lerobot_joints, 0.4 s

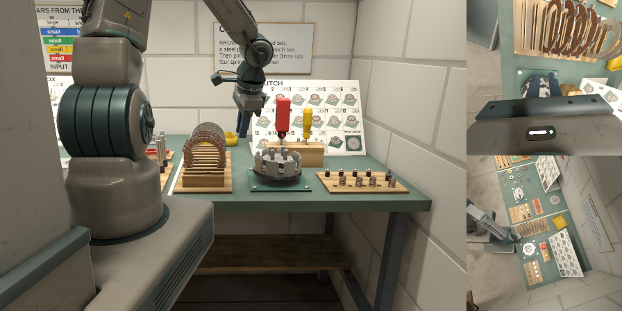R joints -17 24 -43 121 49 45 -2, 499 -90 941, 22 21 -95, 82 50 30, 18. Torso joints 499. Base. Camera -351 -319 1155, 91 27 -31, 29 -96 1
{"j1.pos": -16.6, "j2.pos": 24.2, "j3.pos": -42.7, "j4.pos": 120.9, "j5.pos": 49.2, "j6.pos": 44.5, "j7.pos": -1.5, "grip.pos": 16, "t1.pos": 499.1, "forward.pos": 0.0, "left.pos": 0.0, "turn_left.pos": 0.0}

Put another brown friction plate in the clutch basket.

{"j1.pos": -42.4, "j2.pos": 27.1, "j3.pos": -54.3, "j4.pos": 118.5, "j5.pos": 34.2, "j6.pos": 47.7, "j7.pos": 37.2, "grip.pos": 16, "t1.pos": 498.5, "forward.pos": 0.0, "left.pos": 0.0, "turn_left.pos": 0.0}
